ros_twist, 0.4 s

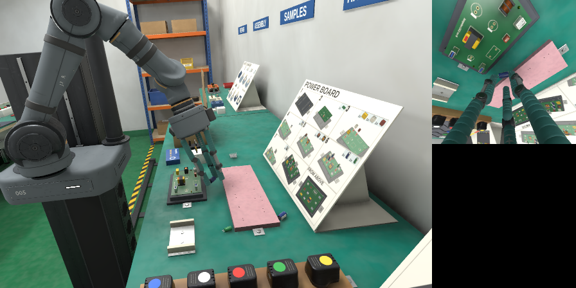R 139 475 51, 20 31 -93, -98 14 -17, 33. Base. Camera 775 440 396, -93 7 -36, 10 99 -7

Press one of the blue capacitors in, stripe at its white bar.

twist: {linear: {x: 0.147, y: -0.056, z: 0.000}, angular: {x: 0.00, y: -0.04, z: -1.18}}
gripper: {position: 0.029}
cmd_vel: {linear: {x: 0.000, y: 0.000}, angular: {z: 0.000}}
